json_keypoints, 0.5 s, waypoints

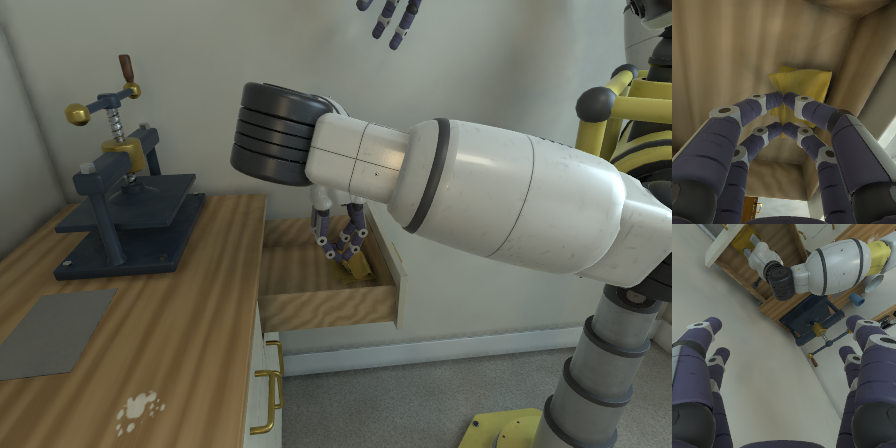R 654 87 1360, 39 42 -82, -20 91 36, 202, tips 29 -117 235, 29 116 235, -29 116 235, -29 -116 235. L 683 186 763, -1 -2 -100, -56 -83 3, 0, tips 30 10 236, 29 -14 236, -29 -13 236, -29 10 236. Camera 82 948 1350, 56 -69 -46, -78 -62 -1
{"right": {"points": [607.8, 37.1, 1458.5, 676.7, -13.7, 1319.4, 632.0, 187.8, 1400.2], "thumb": [29.5, -116.6, 234.6], "index": [29.5, 116.5, 234.7], "middle": [-29.5, 116.5, 234.7], "ring": [-29.5, -116.4, 234.7]}, "left": {"points": [684.3, 189.0, 883.2, 677.1, 177.8, 763.5, 688.2, 194.4, 763.0], "thumb": [29.7, 10.4, 236.0], "index": [29.5, -13.5, 236.2], "middle": [-29.5, -13.1, 235.8], "ring": [-29.5, 9.7, 235.7]}}

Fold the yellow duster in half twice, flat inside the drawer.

{"right": {"points": [606.7, 37.4, 1459.1, 675.7, -13.4, 1320.0, 630.9, 188.1, 1400.9], "thumb": [29.5, -116.6, 234.7], "index": [29.5, 116.3, 234.7], "middle": [-29.5, 116.3, 234.7], "ring": [-29.5, -116.3, 234.7]}, "left": {"points": [692.0, 193.3, 963.2, 684.3, 184.5, 843.4, 696.7, 200.2, 843.1], "thumb": [29.6, -0.3, 231.6], "index": [29.5, 1.4, 230.2], "middle": [-29.5, 1.5, 230.0], "ring": [-29.5, -3.4, 229.9]}}
